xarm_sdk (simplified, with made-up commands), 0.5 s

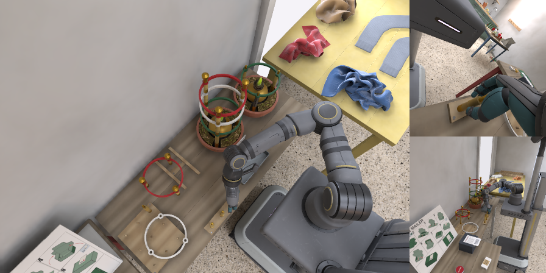R 308 164 71, 0 0 -100, -58 82 0, 21, tips 13 23 104, 20 55 106, 6 56 105. Base. Camera 255 350 1106, 27 -28 -92, -75 -66 -2
arm.set_servo_cartesian([308.2, 164.3, 71.1, -180.0, 0.0, -144.6])
arm.set_gripper_position(217)
arm.move_thumb(12.7, 22.5, 104.5)
arm.move_index(20.2, 55.3, 105.5)
arm.move_middle(5.6, 56.2, 105.0)
base.move(0.0, 0.0, 0.0)

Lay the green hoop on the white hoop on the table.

arm.set_servo_cartesian([308.9, 148.4, 155.5, -181.4, -0.1, -158.4])
arm.set_gripper_position(266)
arm.move_thumb(12.7, 20.7, 104.4)
arm.move_index(20.2, 59.1, 105.5)
arm.move_middle(5.6, 58.2, 105.1)
base.move(0.2, 0.2, 0.0)
